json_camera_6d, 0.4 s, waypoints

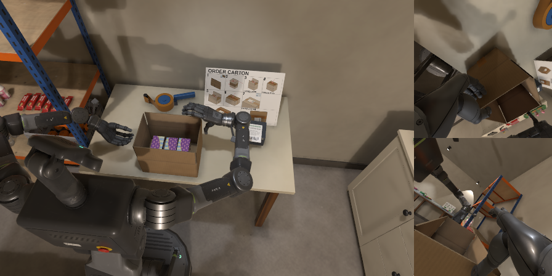R -63 -64 1234, -81 26 52, -57 -52 -63, 96, tips 15 -36 106, 21 130 107, 4 131 108, -12 131 105, -30 124 85. L -354 -23 1252, 99 14 1, 9 -56 -82, 30, tips 15 -25 124, 21 -69 125, 4 -69 125, -12 -70 121, -28 -72 109. Base. Camera 2047, 0 -57 -82
{"right": {"position": [-0.063, -0.064, 1.234], "rotation": [-0.108, 0.813, -0.572, -0.571, -0.522, -0.634], "gripper": 0.096, "thumb": [0.015, -0.036, 0.106], "index": [0.021, 0.130, 0.107], "middle": [0.004, 0.131, 0.108], "ring": [-0.012, 0.131, 0.105], "little": [-0.030, 0.124, 0.085]}, "left": {"position": [-0.354, -0.023, 1.252], "rotation": [0.112, -0.817, 0.565, 0.086, -0.559, -0.825], "gripper": 0.030, "thumb": [0.015, -0.025, 0.124], "index": [0.021, -0.069, 0.125], "middle": [0.004, -0.069, 0.125], "ring": [-0.012, -0.070, 0.121], "little": [-0.028, -0.072, 0.109]}, "base": [0.000, 0.000, 0.000]}

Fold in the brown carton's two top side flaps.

{"right": {"position": [-0.105, -0.061, 1.248], "rotation": [-0.117, 0.814, -0.569, -0.641, -0.500, -0.583], "gripper": 0.096, "thumb": [0.016, -0.036, 0.106], "index": [0.021, 0.131, 0.107], "middle": [0.004, 0.131, 0.109], "ring": [-0.012, 0.131, 0.105], "little": [-0.030, 0.126, 0.084]}, "left": {"position": [-0.314, -0.013, 1.260], "rotation": [0.112, -0.816, 0.567, 0.169, -0.547, -0.820], "gripper": 0.029, "thumb": [0.015, -0.025, 0.124], "index": [0.021, -0.069, 0.125], "middle": [0.004, -0.069, 0.125], "ring": [-0.012, -0.069, 0.121], "little": [-0.028, -0.072, 0.109]}, "base": [0.000, 0.000, 0.000]}
